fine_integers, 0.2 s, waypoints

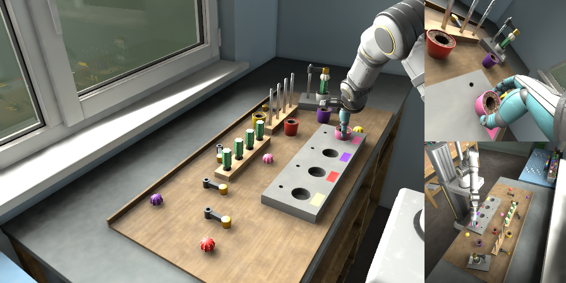R 380 -365 67, -1 0 -100, 25 -97 0, 49, tips 11 9 104, 19 71 105, 5 70 105. Base. Camera 149 635 615, 51 -69 -52, -82 -57 -5
37962,-36524,6691,31124,4023,-159,4915,1148,889,10422,1942,7094,10535,538,7033,10499,0,0,0

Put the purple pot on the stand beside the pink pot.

39366,-38225,9215,31151,4027,-33,6603,1249,66,10420,1996,7837,10531,536,7781,10497,44,70,4
